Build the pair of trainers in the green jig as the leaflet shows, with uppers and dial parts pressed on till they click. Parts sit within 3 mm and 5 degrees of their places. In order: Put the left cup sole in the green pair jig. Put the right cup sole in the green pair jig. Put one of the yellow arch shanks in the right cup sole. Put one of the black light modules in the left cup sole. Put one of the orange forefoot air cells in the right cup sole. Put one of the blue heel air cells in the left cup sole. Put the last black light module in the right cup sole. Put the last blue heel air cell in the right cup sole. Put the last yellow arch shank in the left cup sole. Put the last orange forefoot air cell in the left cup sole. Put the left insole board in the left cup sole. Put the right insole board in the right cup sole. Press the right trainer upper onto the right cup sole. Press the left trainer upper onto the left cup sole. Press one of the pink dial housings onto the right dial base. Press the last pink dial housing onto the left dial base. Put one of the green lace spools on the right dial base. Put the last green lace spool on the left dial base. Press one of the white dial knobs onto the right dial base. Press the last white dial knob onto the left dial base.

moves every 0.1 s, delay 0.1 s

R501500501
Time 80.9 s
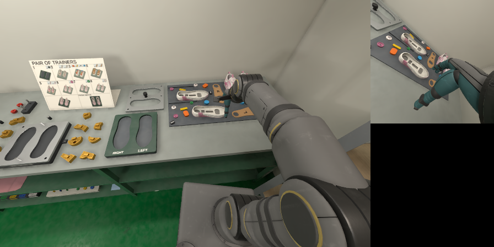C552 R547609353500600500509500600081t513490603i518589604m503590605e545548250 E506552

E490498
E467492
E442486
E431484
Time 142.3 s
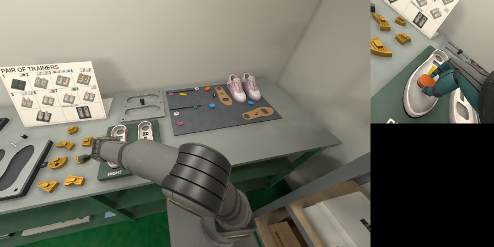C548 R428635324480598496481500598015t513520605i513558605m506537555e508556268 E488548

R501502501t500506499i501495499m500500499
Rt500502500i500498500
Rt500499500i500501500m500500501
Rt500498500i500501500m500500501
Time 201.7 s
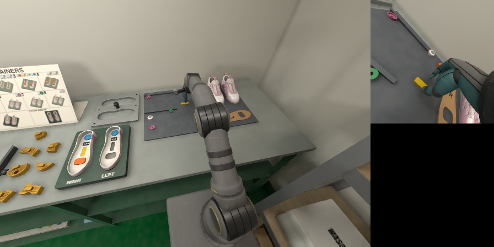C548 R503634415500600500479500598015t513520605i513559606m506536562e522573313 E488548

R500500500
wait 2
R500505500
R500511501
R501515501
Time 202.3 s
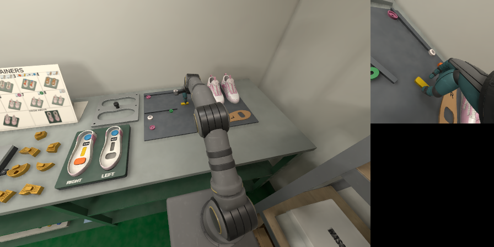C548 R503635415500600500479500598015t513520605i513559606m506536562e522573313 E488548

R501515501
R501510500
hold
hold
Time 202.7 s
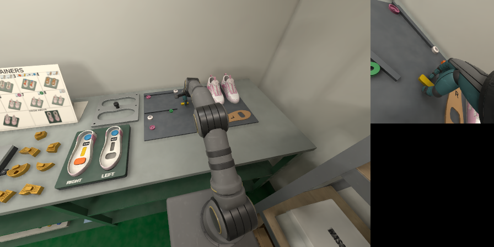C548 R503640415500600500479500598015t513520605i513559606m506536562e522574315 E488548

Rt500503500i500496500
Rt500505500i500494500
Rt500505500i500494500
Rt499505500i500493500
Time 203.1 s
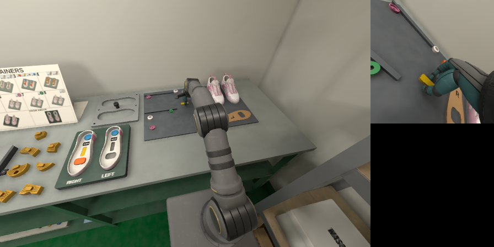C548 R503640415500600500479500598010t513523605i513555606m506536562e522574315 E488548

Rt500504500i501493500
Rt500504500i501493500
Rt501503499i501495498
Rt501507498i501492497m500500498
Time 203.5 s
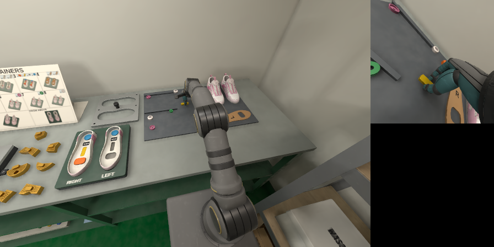C548 R503640415500600500479500598006t513526605i513551607m506536562e522574315 E488548

Rm500500497
Rt500510497i501491497
Rm500500497
Rt500509498m500500497
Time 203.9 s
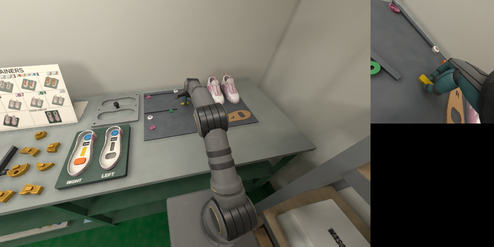C548 R503640415500600500479500598005t513526605i513550606m506536560e522574315 E488548

hold
Rm500500497
hold
R500497500
R499493500t501509498m500501498
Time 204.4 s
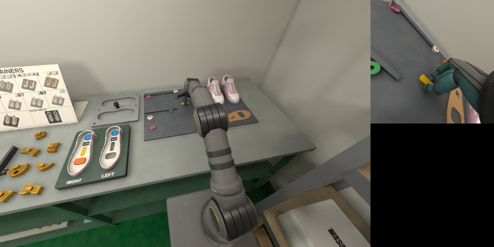C548 R503640415500600500479500598005t512526605i513550606m506537556e522574315 E488548

R494481497500498500500
R486472493500495500500
R468474484500487500500
R451484476499481500500
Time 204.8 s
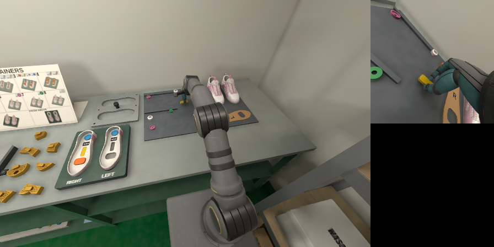C548 R501635414500600500477500597005t512526605i513550606m506538554e522572313 E488548

R439492470499476500500
R435495468500474500500
R435495465500474500500
R437496463500474500500
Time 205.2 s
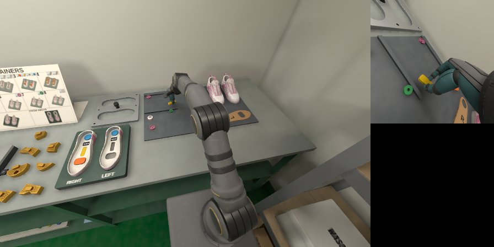C548 R481631404500600500452500588005t513526605i513550606m506538554e519569309 E488548

R440496458499473501500
R443496455499473501500
R446495452500473501500
R447496449500473500500
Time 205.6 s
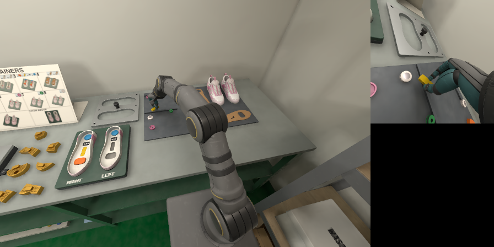C548 R456629388500600500423500564005t513526605i513550606m506538554e516568306 E488548

R449495447500473500500
R452496445499473500500
R456496442499472501500
R460496439499472501500
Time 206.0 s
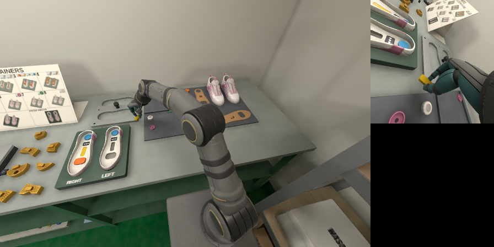C548 R440628371501600500408501539005t513526605i513550606m506538554e514567304 E488548

R464495437499472501500
R466496436500472500500
R470501441500474500500t502509497i501492498
R474506449499478500500
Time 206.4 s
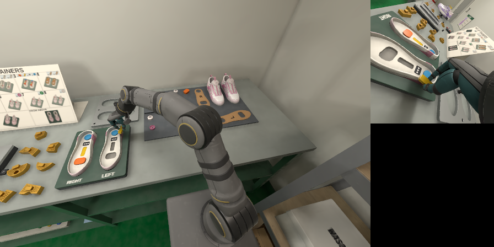C548 R426627348500600500400500504005t513526605i513550606m506538554e512566301 E488548

R484512467499486500500
R493515484
R499512496
hold
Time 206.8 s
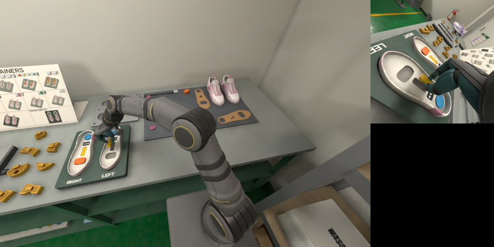C548 R419630334501600500401501484005t514527604i513551606m506538554e509567301 E488548

R501501501
hold
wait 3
R502499501
hold
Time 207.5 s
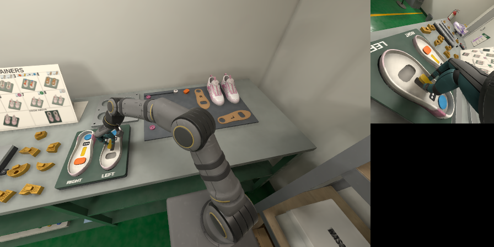C548 R419632334501600500401500484005t514527604i513551606m506538554e509567301 E488548

hold
hold
R501504500503497501500e499498498
R502509499505495502500e501498498
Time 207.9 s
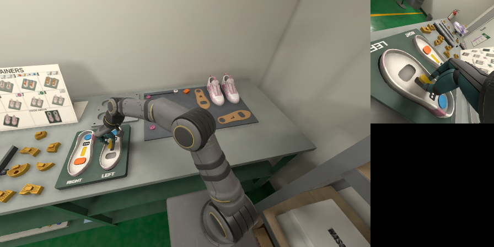C548 R419632334500600500401500484005t514527604i513551606m506538554e509567301 E488548

R502511499504495502500e501499500
R502509499
R501505500
Rt500506499i501492498
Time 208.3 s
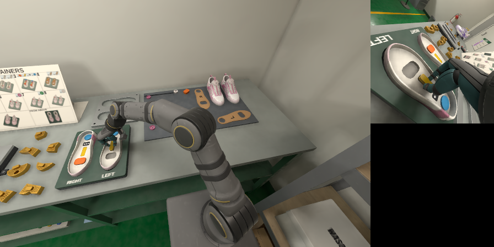C548 R419636334498600504402499479005t514527604i513551606m506538554e509567301 E488548

Rt500502499i500497499
Rt500499500i500501500
Rt500499500i500502500
Rt500499500i499503500
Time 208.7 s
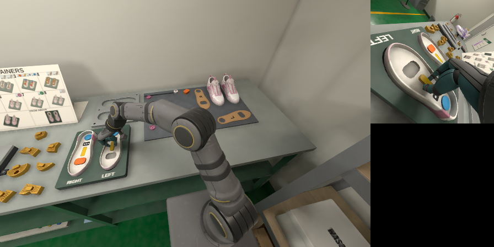C548 R419636334498600504402499479007t513525605i513551606m506538554e509567301 E488548

Rt500498500i499503500
Rt500496500i499505500
Ri499506500
Rt500499500
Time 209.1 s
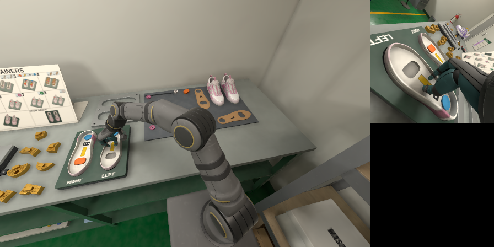C548 R419636334498600504402499479011t513522605i512554606m506538554e509567301 E488548

Rt501502500i500504500
hold
Rt500501500
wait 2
R501496501i499500500
R501491502500501501500t500497500i500504500m500499502
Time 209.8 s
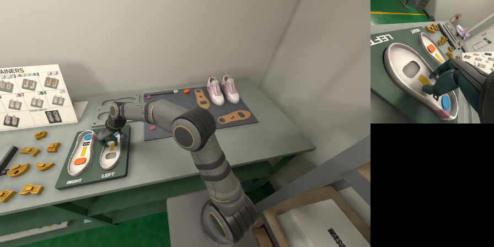C548 R419636334498600504402499479012t514523605i512559606m506538554e509567301 E488548

R504482512498507502500t499496500m500499505
R508477524495514502500t499498500i501500500
R513481540491524503500t499493500i500503500m500500505
R516490551489531505500t499497500i500499500m499500504
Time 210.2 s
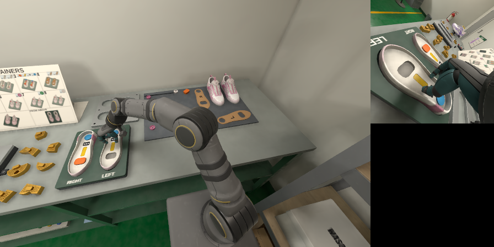C548 R420631338497600502401497486016t513520605i512562606m506537558e510566301 E488548

R519497558488535506500t500493500i500505500
R521500560488536507500t500499500i500500499
R525500562488536508500t500495500i500505500m500500501
R529501562489536509500t500491500i500509500
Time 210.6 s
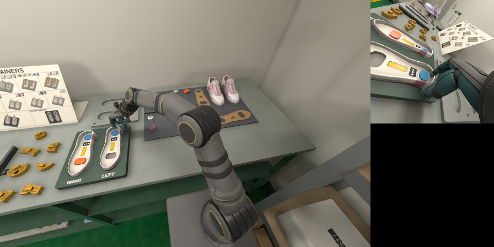C548 R427629359487599489406492533022t513515605i513564605m505536562e513568306 E488548

R533500564490536509500
R535500563490536510500
R539501564491536511500
R543501563492535511500
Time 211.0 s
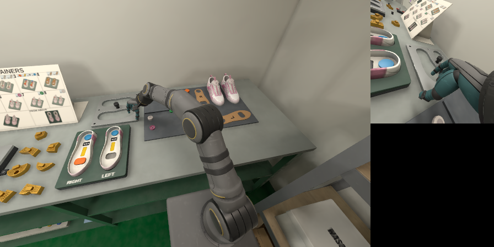C548 R436629379472595485427489567035t512507605i513572606m505536562e515571309 E488548

R547501560493535511500
R551500558494534512500
R553501556496533512500
R555501555496533512500
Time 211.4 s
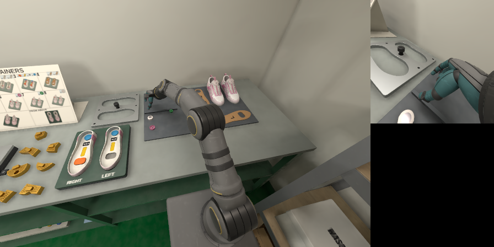C548 R452629401454588492464490593036t512506605i513573606m505536562e518574313 E488548

R557501551497532512500
R559501547498532511500
R563501542499531511500
R565501539500530511500
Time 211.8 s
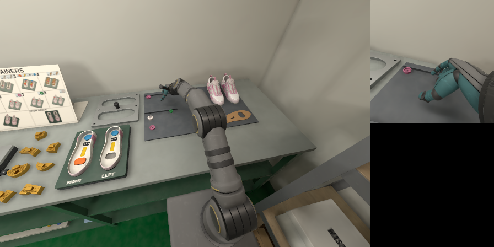C548 R472629421441580509505492600036t512506605i513573606m505536562e521577317 E488548

R567501537500529511500
R566502535500528511500
R562506532501526510500
R553510528501523509500
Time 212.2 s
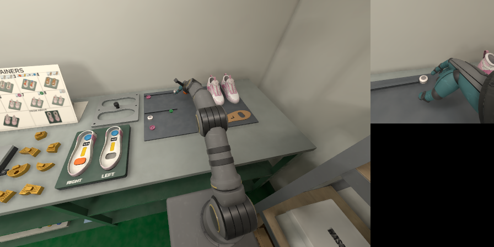C548 R498630437438571533545497589036t512506605i513573606m505536562e525583321 E488548

R534515518501515506500
R516517509500508502500
R505513502
hold
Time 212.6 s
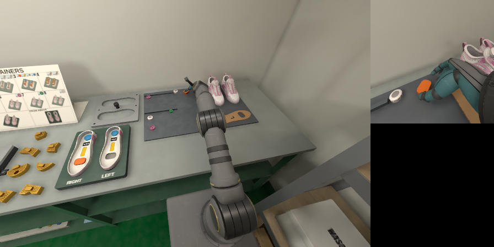C548 R509634443440567544559500580036t512506605i513573606m505536562e525587324 E488548

hold
hold
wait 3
R499500499
hold
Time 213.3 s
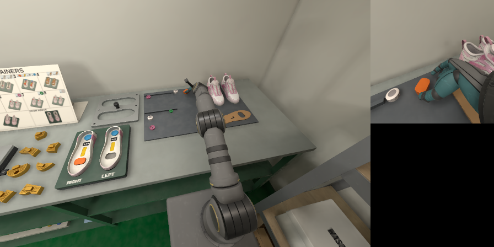C548 R510636443441567545560500580036t512506605i513573606m505536562e525588324 E488548

hold
hold
hold
R498503503
R494507505500500501500
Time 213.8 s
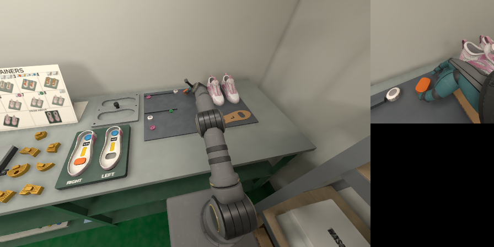C548 R509636443441567545560500580036t512506605i513573606m505536562e524588324 E488548

R492510507
R492510507
R495507505
hold
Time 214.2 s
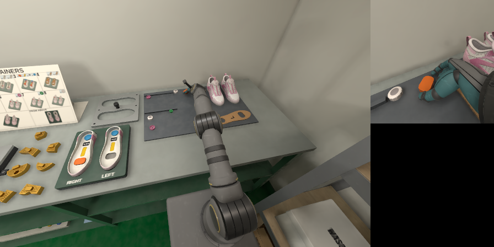C548 R507639445440567544560501580036t512506605i513573606m505536562e523593326 E488548

hold
Rt500502500i500499500
Rt500504500i500497500
hold
Rt500503500i500497500
Rt500503500i500497500
Rt500503500i500496500
Rt500503500i500496500
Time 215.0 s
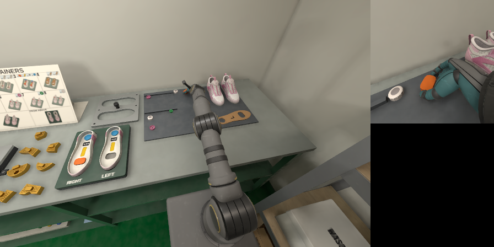C548 R506640446440567545560500580029t513511605i513568606m505536562e523594326 E488548

Rt500504500i500495500
Rt500500499i500499500
Rt500503499i500496499
Rt501506499i501493499m500500497
hold
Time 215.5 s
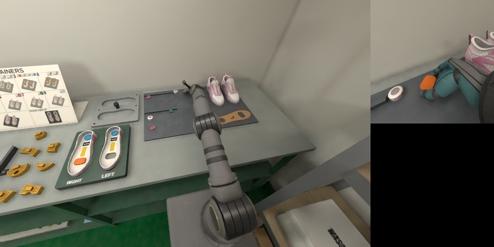C548 R506640446440567545560500580026t513512604i513565605m505536562e523594326 E488548

Rt501508499i501493499
Rm500500497
Rt500508499
Rm500500497
hold
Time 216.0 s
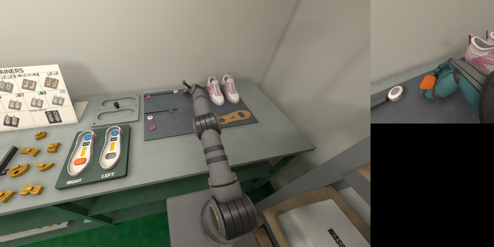C548 R506640446440567545560500580025t513513604i513565605m505537557e523594326 E488548

R500497500
R500493499500499500500t500507500m500501498
R500482497501497500500
R500474493500493500500
R498476485500484500500
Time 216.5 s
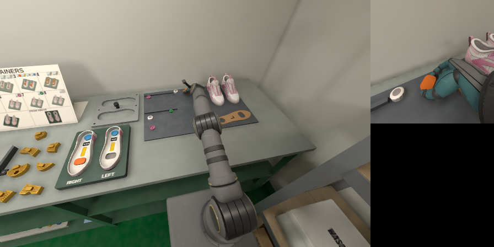C548 R506638445440566544559500581026t513512604i513565605m505537555e523593326 E488548

R495483477499475500500
R494490470500468500500e538483495
R494492465500465501500
R497493460501465501500
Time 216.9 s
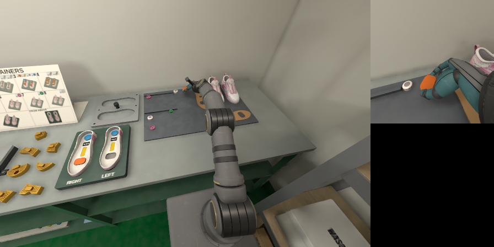C548 R504631436430567523532500595026t513513605i513565605m505537554e536584323 E488548

R500495457501465501500
R503501456500467501500
R503508459500471501500
R503514472499480500500
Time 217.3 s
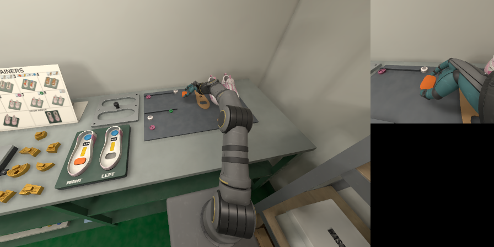C548 R503630422426567497496500600026t513513605i513565605m505537554e544582322 E488548

R501516486
R501512496
hold
hold
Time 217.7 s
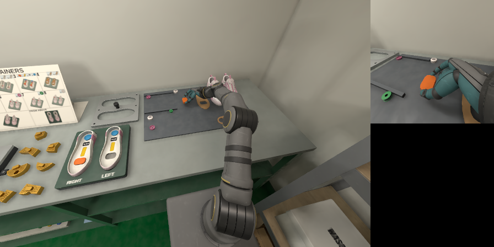C548 R504635415427567484479500598026t513513605i513565605m505537554e547584322 E488548

hold
R500504501500500501500
R500508501499500502500
R500511501
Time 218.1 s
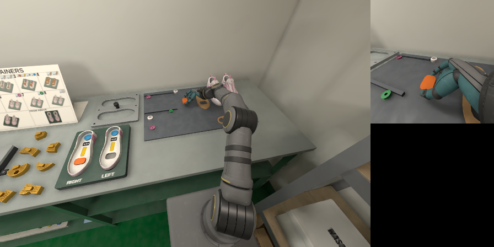C548 R504636415427566484478500598026t513513605i513565605m505537554e547585323 E488548

R500510500
R500508500500501500500
R500507500
hold
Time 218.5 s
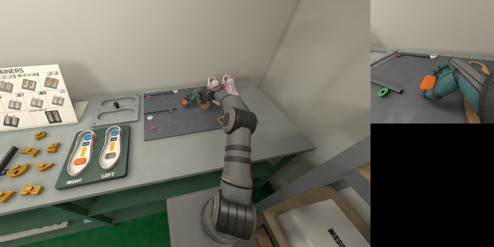C548 R504639415426565484479501598026t513513605i513565605m505537554e547586323 E488548

Rt501506499i500495499
Rt500502500i500498500
Rt500499500i500501500
Rt500498500i500501500
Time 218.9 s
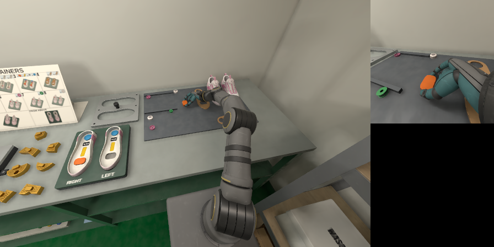C548 R504640415426565484479501598027t513512605i513566605m505537554e547586323 E488548

Rt500498500i500502500
Rt500497500i500502500
Ri500502500
Ri500502500m500499503
Rm500500505
Rm500500505
Rt500501500m500500505
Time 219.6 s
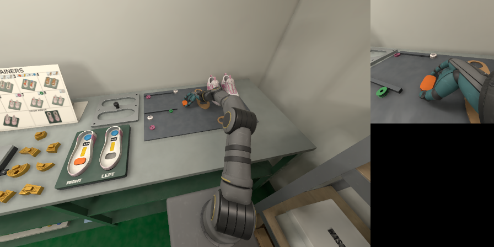C548 R504640415426565484479501598032t513509605i513569605m505537557e547586323 E488548

hold
hold
R500495499m500500501
R500490499
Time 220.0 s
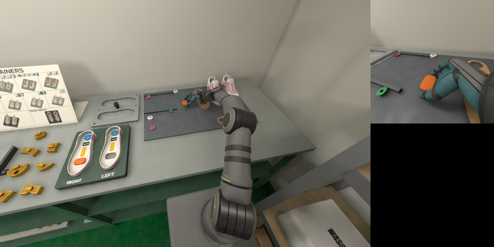C548 R504640415426565484479501598031t513509605i513569605m505537562e547586323 E488548

R501482500
R501478500
R500482500
hold
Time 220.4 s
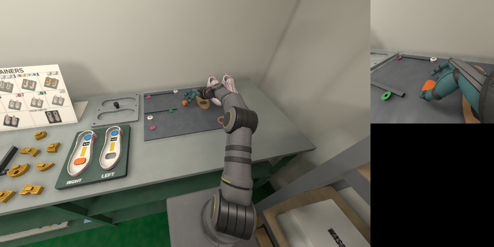C548 R504634415426565484479501598031t513509605i513569605m505537562e547584322 E488548

R500497500
hold
hold
B500504500
B500516500
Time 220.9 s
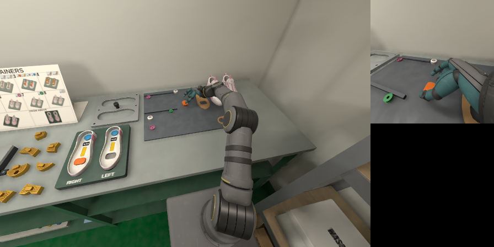C548 R504633415426565484479501598031t513509605i513569605m505537562e546583322 E488548

B500532500
B500545500
B500552500
B500551501
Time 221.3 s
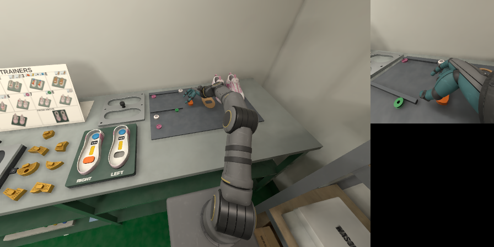C548 R504633415426565484479501598031t513509605i513569605m505537562e544583321 E488548

B500543501
B500529500
B500513500
hold
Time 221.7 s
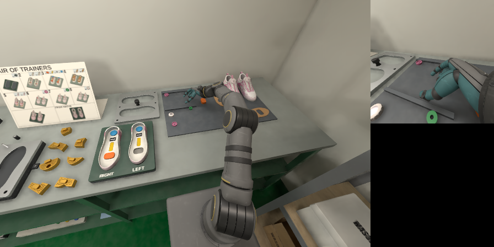C548 R504633415426566484479501598031t513509605i513569605m505537562e548583322 E488548

hold
hold
hold
R500499500
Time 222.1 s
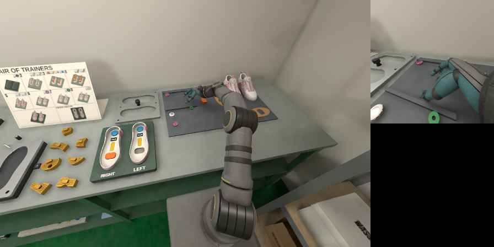C548 R504633415426565484479501598031t513509605i513569605m505537562e547583322 E488548

hold
hold
R504499508501506498500t500502500i500497500
R508498518501513495500t501509499i501491499m500500499
R513497530501522491500t500503500i500496500m500500501
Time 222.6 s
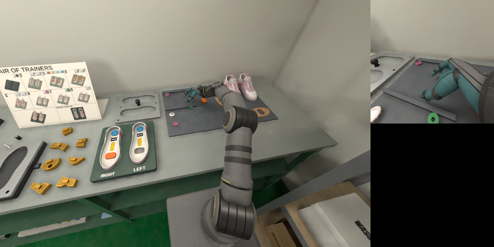C548 R505633418427567489486501599027t513512605i513566605m505537562e546583322 E488548

R517496537501529488500t501512499i501488499m500500498
R521496538501533486500t499498500i499503500m500500501
R524494534500534485500t499498500
R527494527499534486500m500500501
